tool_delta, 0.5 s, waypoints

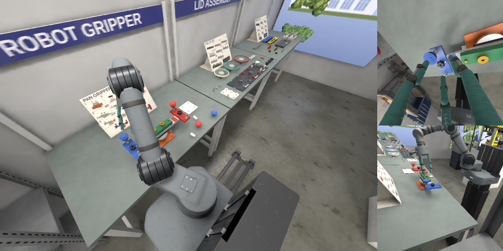R -323 581 471, -14 92 -36, 34 39 86, 62. Base. Camera 792, 0 77 64, 100 0 0

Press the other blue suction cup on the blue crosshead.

R368638463484500501500 B500500500
